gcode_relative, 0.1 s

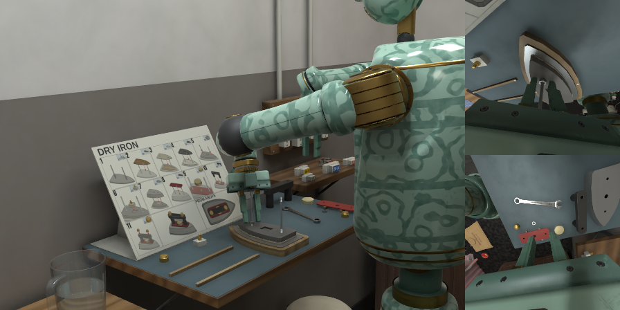R 377 -248 182, 0 1 -100, 98 -20 -1, 28. L 427 40 56, -26 30 -92, -75 -66 0, 23. Base. Camera -249 1285 525, 49 -84 -21, -87 -50 -3

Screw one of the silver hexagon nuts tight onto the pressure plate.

T2 G91 G1 X0.3 Y-0.3 Z-0.4 A0.0 B0.1 C0.2 S9.3
